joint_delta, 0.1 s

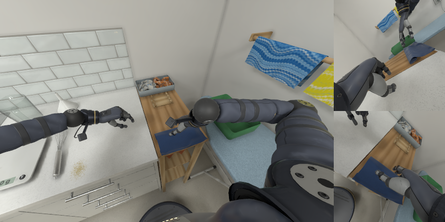R joints 64 62 -68 144 59 -94 78, 363 -200 990, -23 1 -97, 97 -4 -23, 51, tips 75 66 100, 25 131 109, 4 132 119, -15 119 116, -33 102 104. L joints 89 39 -112 88 -7 33 82, 538 28 975, 4 -50 -87, -7 86 -50, 17, tips 15 -25 124, 15 -69 125, 6 -44 74, -10 -40 66, -22 -39 60. Torso joints 729. Base. Head -20 46. Camera 126 -28 1442, 66 -24 -72, -34 -94 0

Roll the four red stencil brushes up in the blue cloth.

R500500500500500500500475t483537474i501512489m500514489r498521486l493520482 L500500500500500500500499t500500500i500500500m500500500r500500500l500500499 B500500500
